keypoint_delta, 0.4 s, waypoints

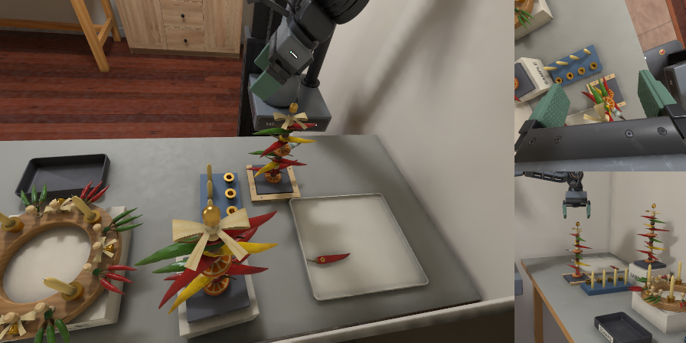R 44 255 446, -52 85 4, 8 1 100, 94. Base. Camera 1392, 10 78 61, 99 -13 0

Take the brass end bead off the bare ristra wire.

R498499503501500499501501499 B505500504
